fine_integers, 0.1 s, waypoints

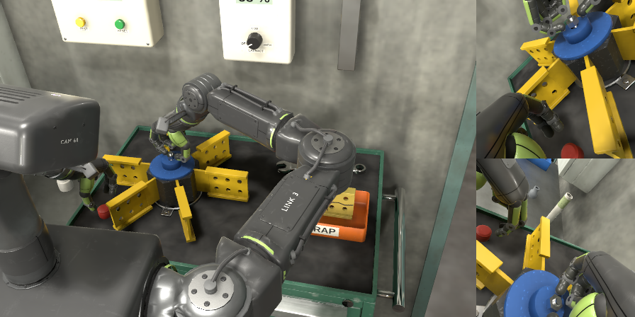R 531 3 1067, 0 0 -100, 44 90 0, 12, tips 17 28 106, 18 66 108, 6 44 74, -10 40 66, -22 40 59. L 433 148 1017, 1 0 -100, -97 23 -1, 43, tips 15 -18 125, 24 -76 125, 6 -76 125, -10 -40 66, -21 -39 59. Base. Camera -324 -349 1762, 77 18 -62, 18 -98 -6
53075,261,106668,7173,30569,-24,1229,1693,2753,10649,1776,6602,10817,647,4362,7408,-976,4014,6566,-2164,3980,5892,43334,14792,101739,-19422,24633,-99,4258,1461,-1799,12450,2351,-7555,12530,608,-7557,12492,-984,-3990,6617,-2142,-3922,5947,0,0,0

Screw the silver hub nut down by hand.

53094,283,106586,-1993,31353,-42,1261,1708,2746,10692,1686,6536,10815,648,4374,7369,-981,4092,6437,-2084,3907,5951,43337,14791,101735,-19270,24758,-27,4284,1492,-1738,12414,2353,-7614,12527,608,-7455,12468,-991,-4075,6479,-2081,-3946,5945,-49,57,2
